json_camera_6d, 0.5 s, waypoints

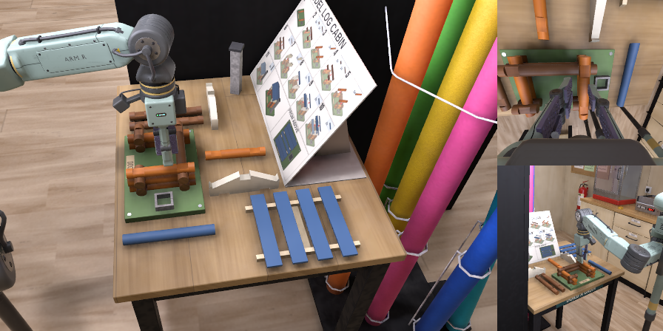R -167 -27 944, -1 76 65, 18 64 -75, 27. Base. Camera 773, 3 -69 -73
{"arm": {"position": [-0.167, -0.027, 0.944], "rotation": [0.984, -0.109, 0.141, 0.178, 0.639, -0.749], "gripper": 0.027}, "base": [0.000, 0.000, 0.000]}

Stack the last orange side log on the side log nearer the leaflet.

{"arm": {"position": [-0.039, -0.058, 1.032], "rotation": [0.989, -0.081, 0.121, 0.142, 0.716, -0.683], "gripper": 0.030}, "base": [0.000, 0.000, 0.000]}
